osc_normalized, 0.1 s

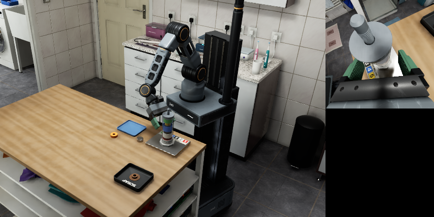R 438 206 123, 1 78 -62, 100 -1 0, 85. Base. Camera 1338 1299 1001, -55 -68 -49, -79 62 3

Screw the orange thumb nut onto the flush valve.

[0.066, -0.078, 0.055, -0.202, -0.026, 0.116, -0.75, 0.000, 0.000, 0.000]
